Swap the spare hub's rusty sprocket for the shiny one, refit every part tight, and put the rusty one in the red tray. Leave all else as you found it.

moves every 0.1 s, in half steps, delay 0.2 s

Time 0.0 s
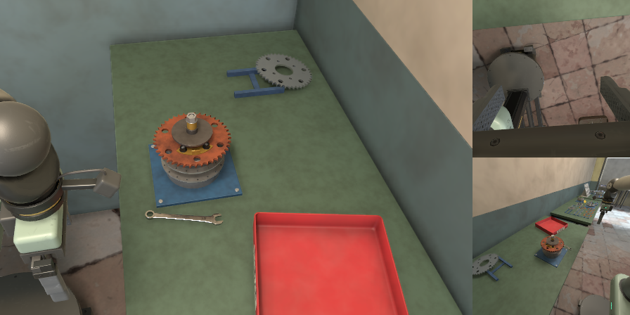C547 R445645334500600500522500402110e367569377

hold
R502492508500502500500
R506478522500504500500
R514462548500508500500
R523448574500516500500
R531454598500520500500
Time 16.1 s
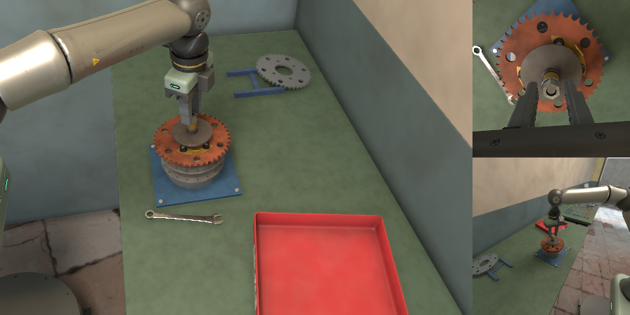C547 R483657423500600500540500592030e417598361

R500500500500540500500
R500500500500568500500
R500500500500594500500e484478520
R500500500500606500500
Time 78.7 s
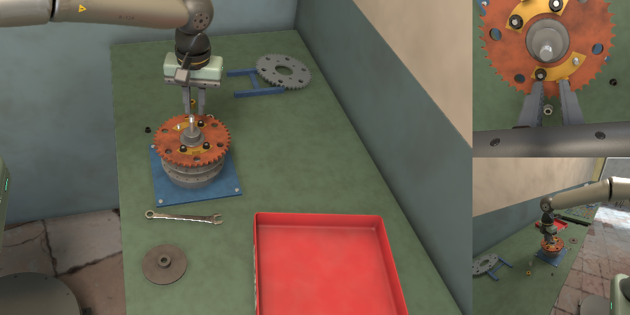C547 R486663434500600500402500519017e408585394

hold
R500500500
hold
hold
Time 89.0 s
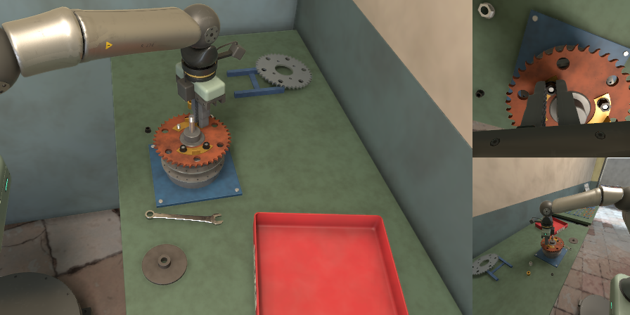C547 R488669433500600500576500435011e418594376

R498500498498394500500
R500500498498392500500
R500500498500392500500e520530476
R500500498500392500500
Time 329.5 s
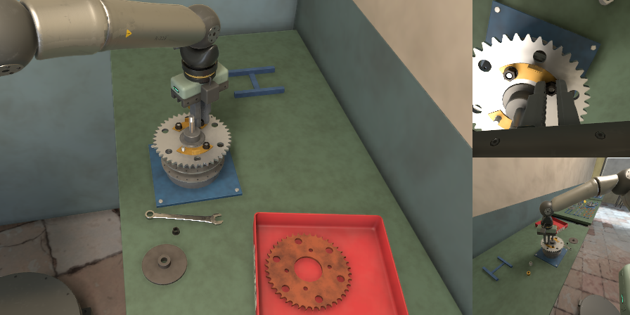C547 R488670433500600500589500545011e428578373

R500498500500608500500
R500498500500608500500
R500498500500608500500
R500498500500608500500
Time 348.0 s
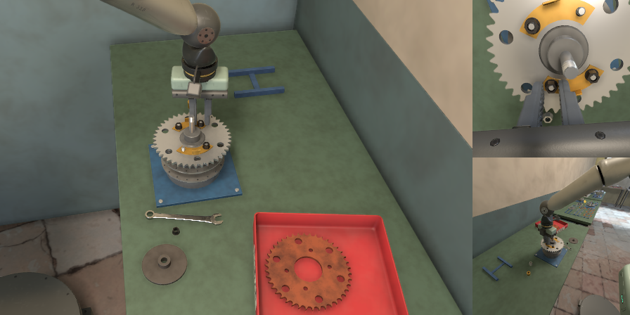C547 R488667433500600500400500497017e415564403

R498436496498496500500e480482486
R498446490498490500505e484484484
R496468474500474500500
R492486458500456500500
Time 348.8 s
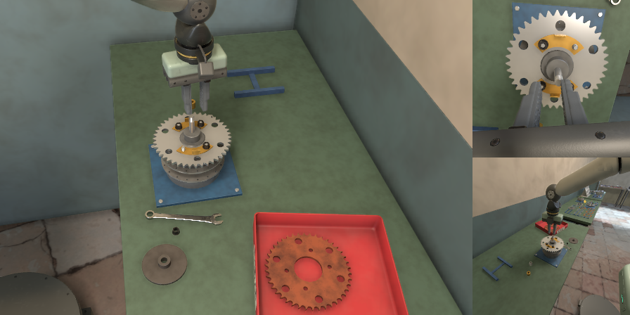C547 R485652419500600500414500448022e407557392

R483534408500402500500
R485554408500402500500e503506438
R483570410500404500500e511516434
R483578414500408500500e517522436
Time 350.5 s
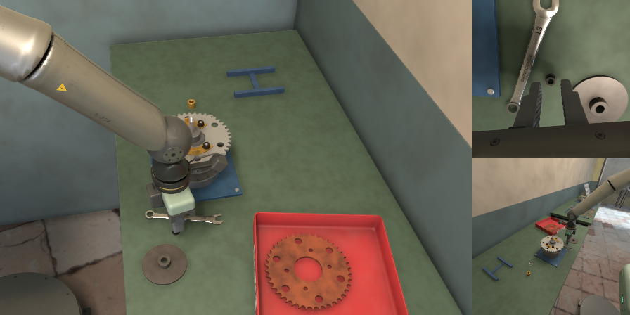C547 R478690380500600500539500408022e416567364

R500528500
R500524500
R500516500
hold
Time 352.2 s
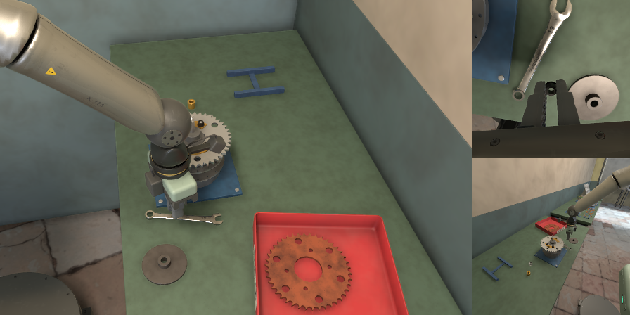C547 R478678384500600500560500420011e410562365

R502438544500406502500e486494486
R502454544500406500500e494500488
R502474544500404500500e506508488
R504490544500404500500e516516486
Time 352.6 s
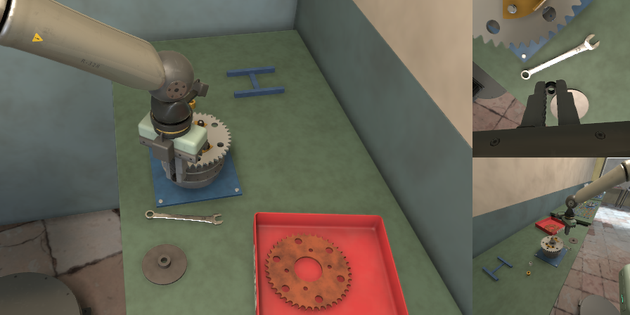C547 R478664393500600500597500476011e406560362

R504498546502404500500e520522484
R502500546500406500500e522524486
R502502544500406500500
R502502544500406500500
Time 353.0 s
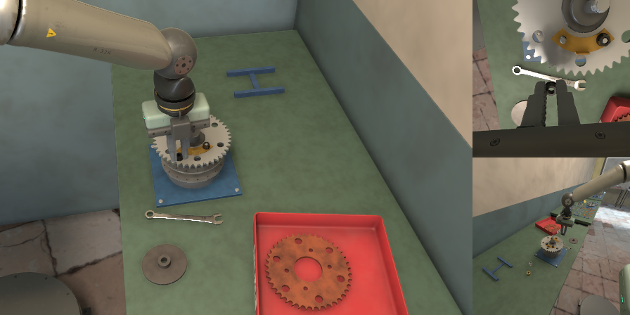C547 R479663403500600500588500547011e410565359

R502500540502416500500
R502500534502432498500
R502502522500452500500
R500504514500470500500
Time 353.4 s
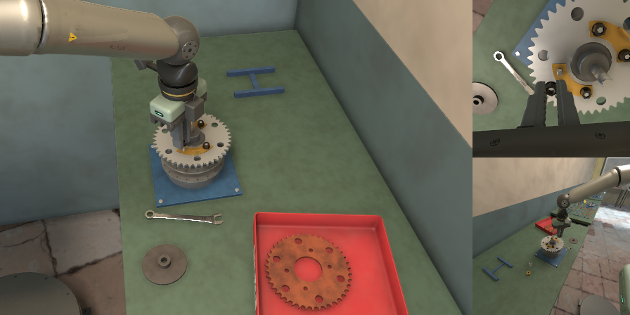C547 R480663411500600500544500590011e415570358

R500504506500486500500
hold
hold
R500504500
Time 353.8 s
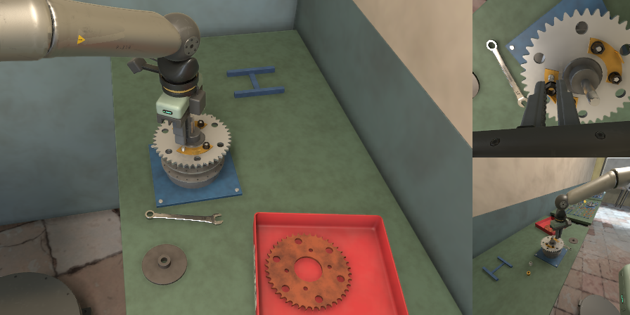C547 R480663413500600500531500595011e417571357

R500510498
R500520500
R500526500
R500522500
R500516500500502500500
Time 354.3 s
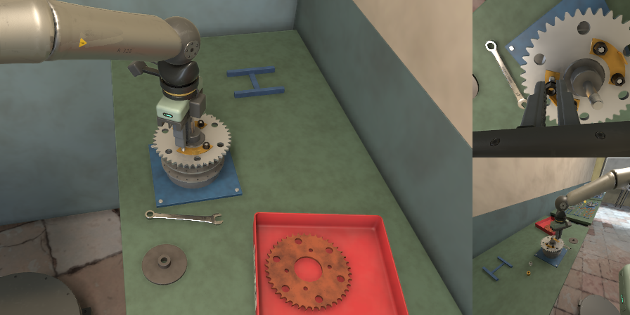C547 R480666413500600500531500595011e418573357

R500508500500518500500e502502502
R500502500500540500500e498492508
R500502498500572500500
R500502498500596500500
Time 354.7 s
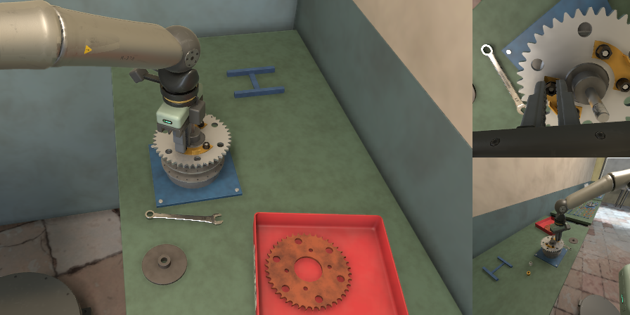C547 R479669413500600500540500592011e418572358

R500502498500608500500
R500502498500610500500e488478536
R500502498498610500500
R500502498498610500500
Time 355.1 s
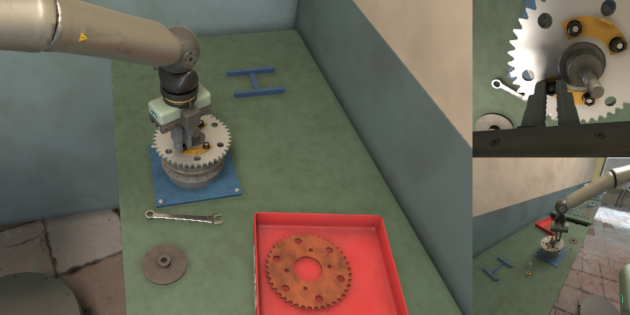C547 R479669413500600501591500542011e416567366

R500502498500610500500
R500502498500610500500
R500502498500610502500e492488532
R500502498500610502500
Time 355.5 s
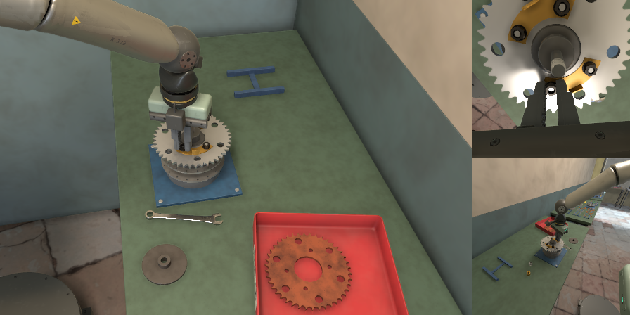C547 R480669413500600500592500461011e413562374

R500502498500608500500
R498502498500608500500
R498502498500610502500
R498502498500610502500e496494528
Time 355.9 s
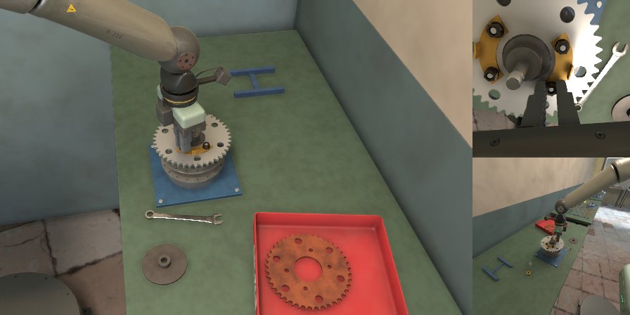C547 R480669413501600500534500406011e411560382

R498502500500608502500
R500502500500608502500
R500502500500610500500
R500502500500610500500
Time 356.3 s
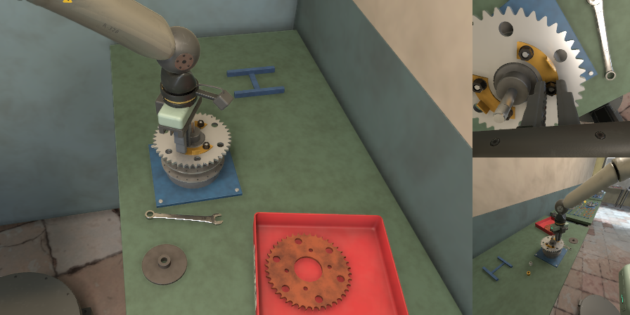C547 R480669413500600500453500411011e410558389

R500502500500610502500e496498524
R500502500500608500500
R500502500500608500500
R500502500500610500500
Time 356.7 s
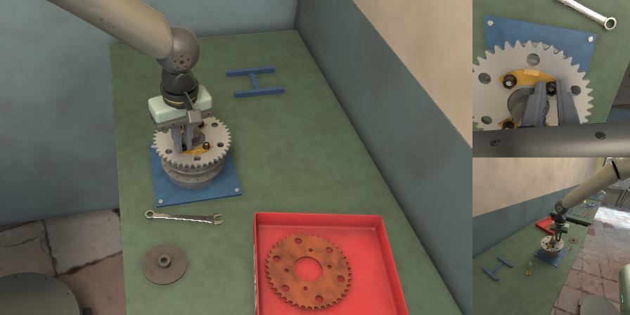C547 R480669413500600500403500475011e408558395

R500502500500610500500
R502502500500604500500
R502502500500582500500
R502502500500556500500e500502508
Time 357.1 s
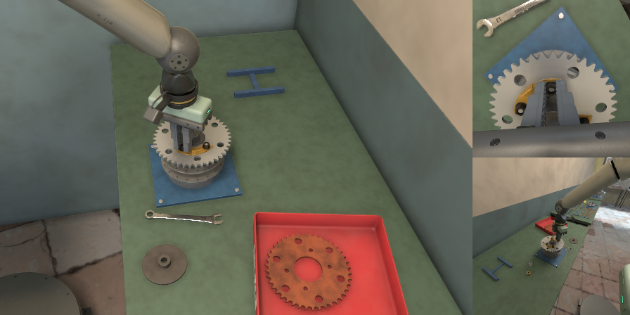C547 R479669413500600500416500554011e407557401

R502502500500528500500
hold
hold
R502502500500498500510
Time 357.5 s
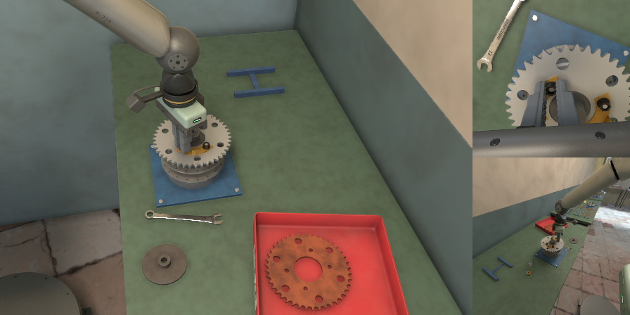C547 R479669413500600500440500580011e407558403

R502502500500498500506
hold
hold
R500498500500498500500
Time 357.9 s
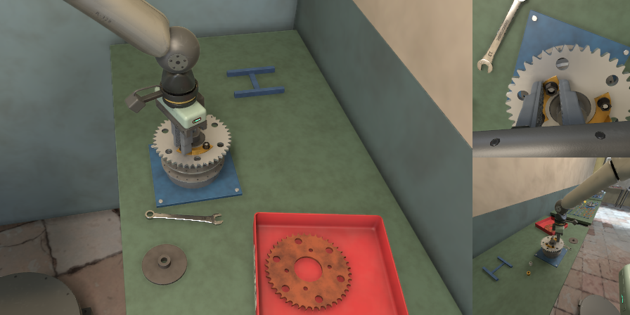C547 R480669413500600500440500580017e407558403

R500490500500484500500
R500484500500464500500
R500488500500434500500
R500496500500406500500
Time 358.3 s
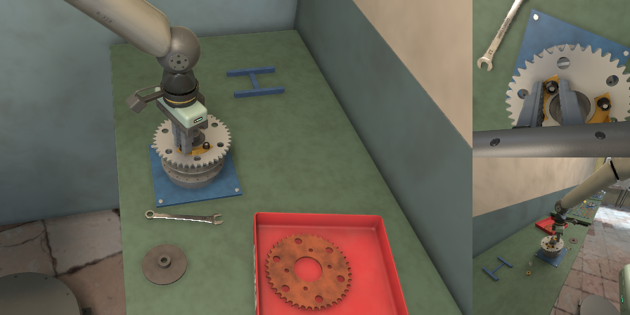C547 R480668413500600500433500574017e406557402

R500500500500394500500
R500500500500392500500
R500500500500390500500
R500500500500390500500e508502468
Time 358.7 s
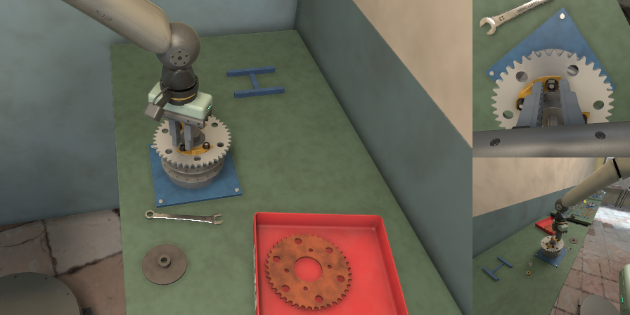C547 R480667413500600500401500514017e407557397

R500500500500392500500
R500500500500392500500
R500500502500392500500
R500502500500392500500
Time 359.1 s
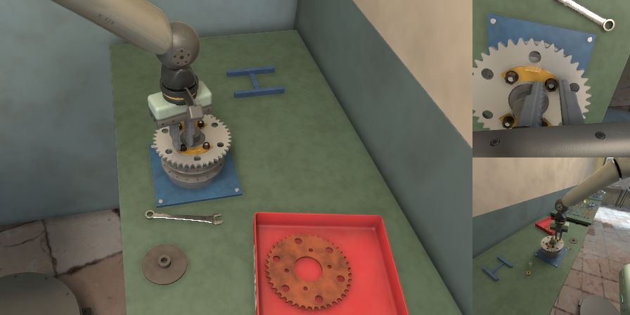C547 R480667413500600500423500436017e408557390

R500502498500392502500
R500500500500392502500e510510464
R500498500500392500500
R500500500500392500500
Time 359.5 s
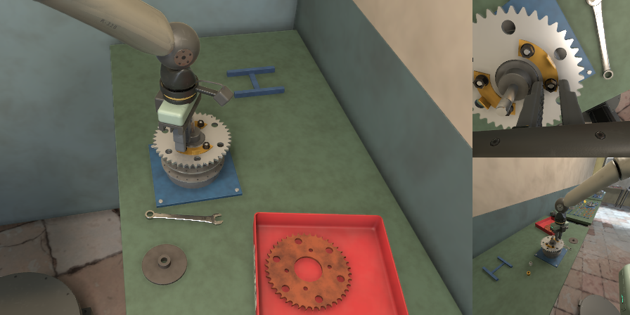C547 R480667413500600500494500400017e410559384

R500502502500392500500
R500500500500392500500
R500500498500392500500e510514462
R500500500500390500500
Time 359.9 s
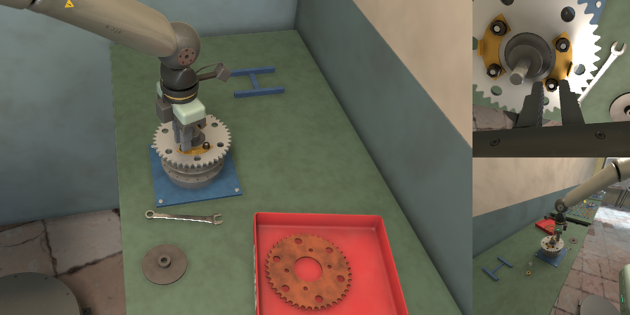C547 R480667413500600500569500428017e412561377

R500500500500392500500
R500500502500392500500
R500500500500392500500
R500500498500392500500e514524458
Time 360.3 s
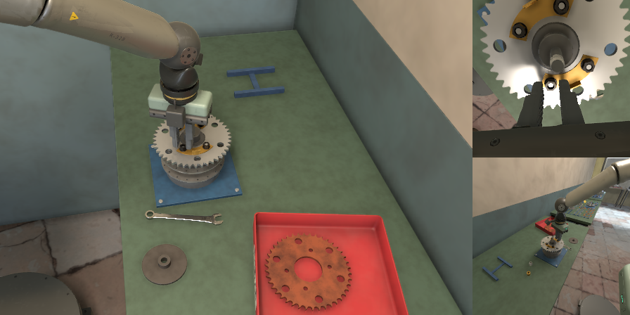C547 R480667413500600500600500502017e414564369

R500500500500392500500
R500502500500396500500
R500510502500420500500
R500516500500450500500
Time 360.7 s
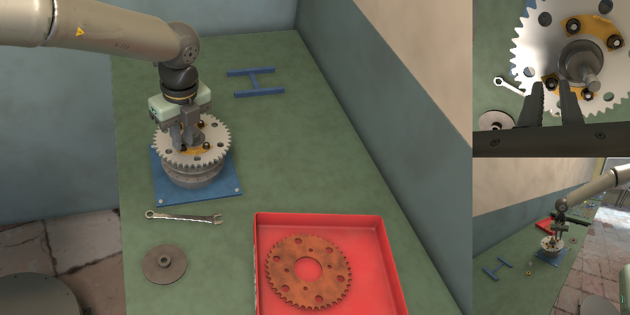C547 R480667413500600500567500575017e417570361

R500512500500476500500
hold
hold
R500500500500502500483
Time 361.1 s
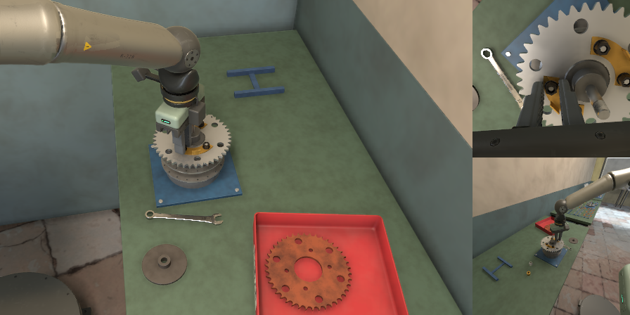C547 R480669413500600500538500592017e418572359

hold
hold
hold
R500500500500502500500
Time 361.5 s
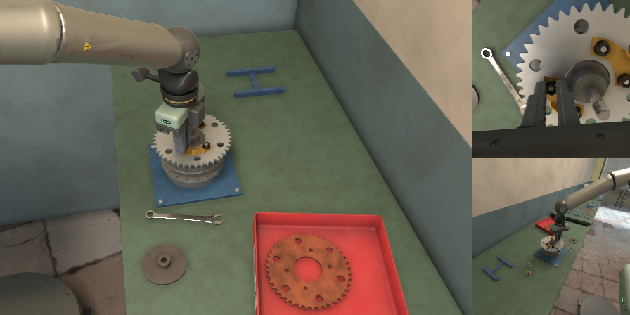C547 R480669413500600500539500592011e418572359

R500500500500518500500
R500500500500540500500
R500500500500570500500
R500500500500594500500e490482526
R500500500500604500500
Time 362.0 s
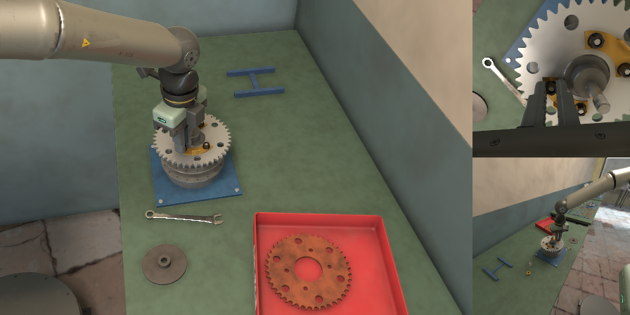C547 R480669413500600500565500576011e417569362

R500500500500606500500
R500500500500608500500
R500500500500608500500
R500500500500608500500
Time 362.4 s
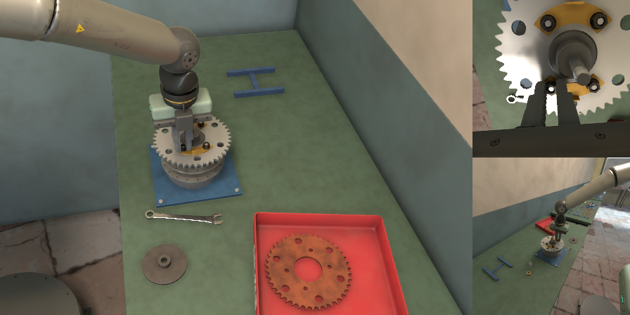C547 R480669413500600500600500506011e415565370

R500500500500608500500
R500500500500606500500e492488528
R500500500500606500500
R502500500500608500500
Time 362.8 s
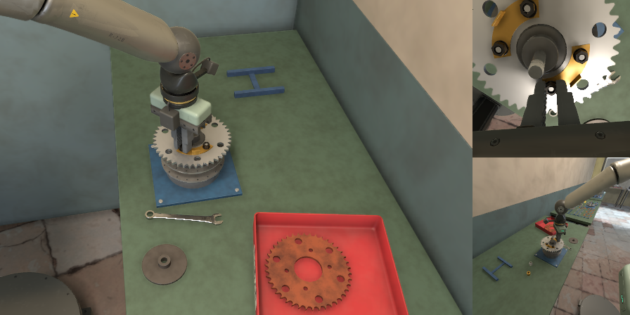C547 R479669413500600500573500431011e413562377

R502500500500608500500
R502500500500608500500
R502500500500608500500
R502500500500606500500
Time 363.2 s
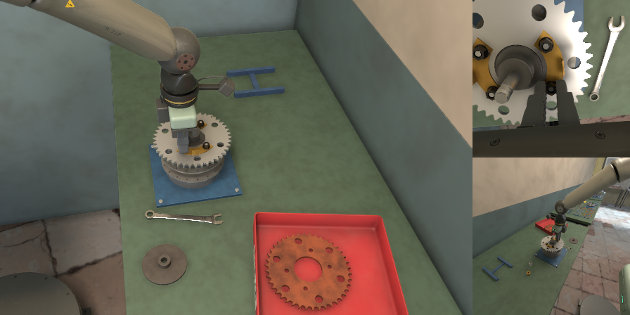C547 R479670413500600500499500400011e411559385

R502500500500608500500e494496524
R502500500500608500500
R502500500500608500500
R502500500500608500500
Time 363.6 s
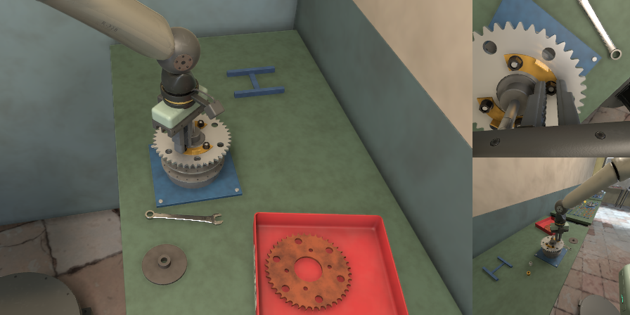C547 R479670413500600500426500432011e409558391

R500500500500606500500
R500500498498606500500
R500500498498608500500
R500500498500608500500e496500522
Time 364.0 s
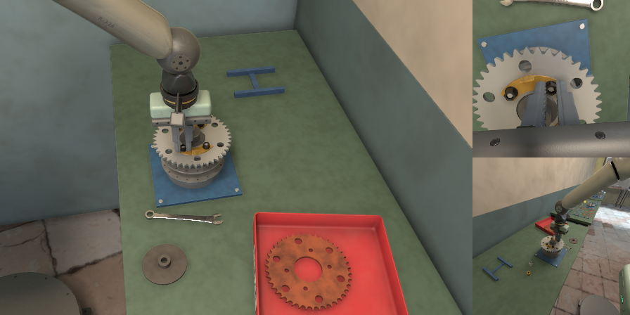C547 R480670413500600500400500507011e408558398

R500500500500602500500
R500498500500580500500
R500498500500554500500
R500498498500528500500
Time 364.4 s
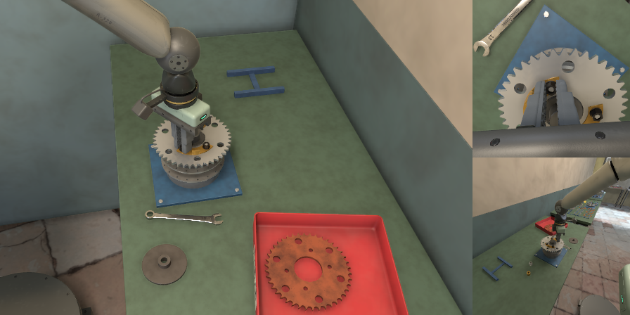C547 R480670413500600500431500572011e407558403

hold
hold
R500498500500498500510
R500498500500498500506
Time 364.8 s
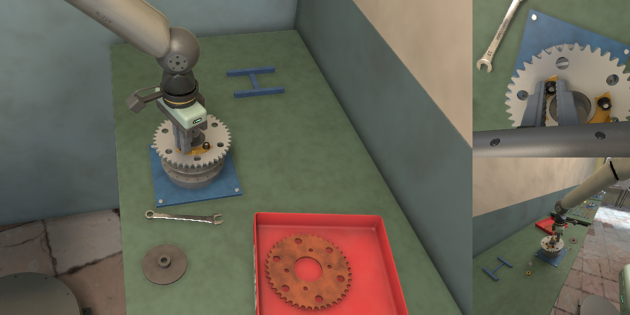C547 R480670413500600500440500580011e407558404

hold
hold
R500500500500498500500
R500492500500484500500
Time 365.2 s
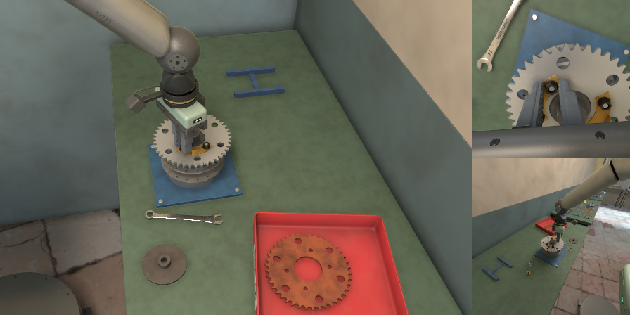C547 R480669413500600500439500580017e407558404

R500486500500464500500
R500488500500434500500
R500496500500406500500
R500500500500394500500
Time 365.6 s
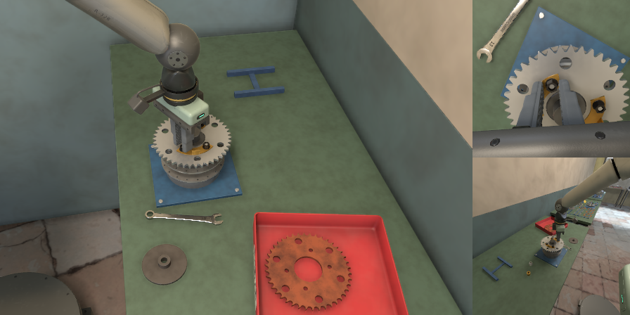C547 R480667413500600500420500559017e406557401

R500500500500392500500e508500468
R500500500500392500500
R500500500500392500500
R500500502500392500500
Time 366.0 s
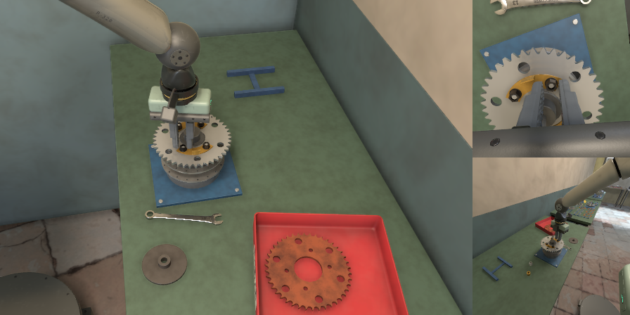C547 R480667413500600500402500482017e407557395

R500500500500392500500
R500500498500392500500
R500500500500392500500e508506466
R500500500500392500500
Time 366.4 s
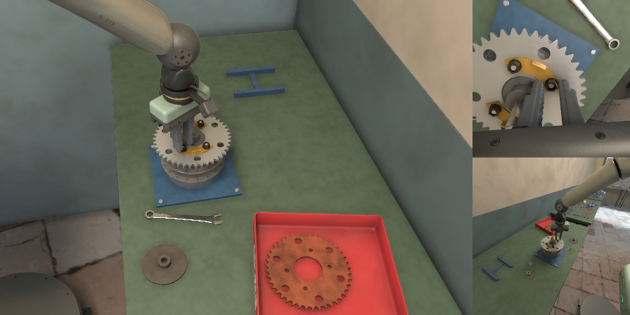C547 R480667413500600500446500416017e409557390

R500500500500392500500
R500500500500390500500
R500500500500392500500
R500500500500392500500
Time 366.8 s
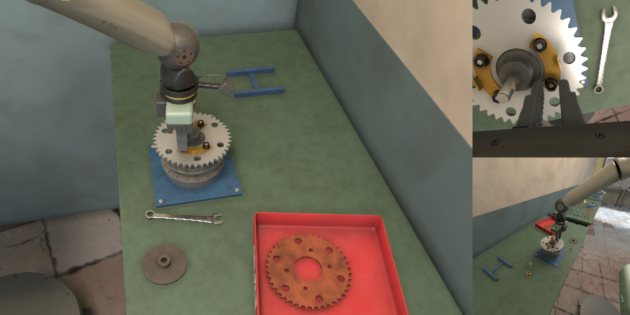C547 R480667413500600500526500403017e410559383

R500500500500392500500e512514464
R500500500500392500500
R500502500500392500500
R500500502500392500500
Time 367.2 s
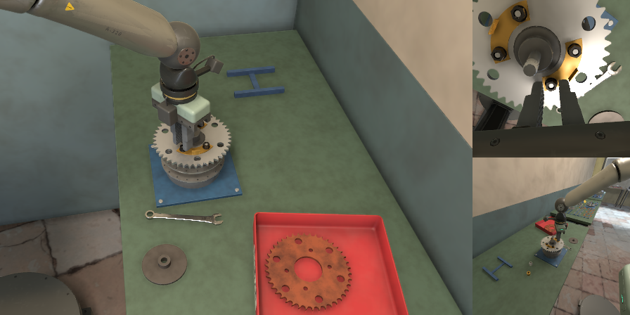C547 R480667413500600500588500453017e412561375

R500500500500392500500
R500500498500392500500e512520460
R500502500500392500500
R500500500500392500500
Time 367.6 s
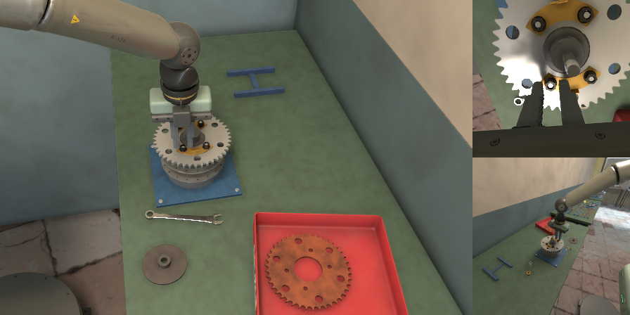C547 R479667413500600500594500533017e415565368

R500500500500396500500
R500508500500420500500
R500516500500450500500
R500512502500476500500
